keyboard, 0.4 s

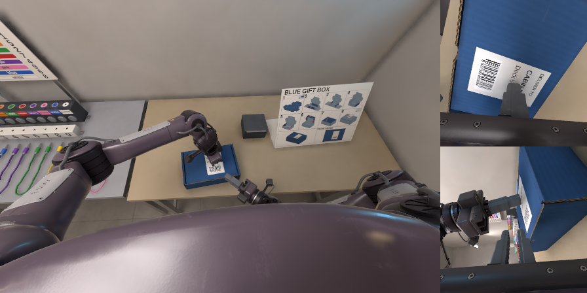R 33 663 230, -77 10 62, 8 99 -6, 12. L -25 681 327, 12 98 13, -45 -7 89, 0. Base. Camera 773, 0 87 49, 100 0 0

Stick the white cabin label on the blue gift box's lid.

L> f7 s1
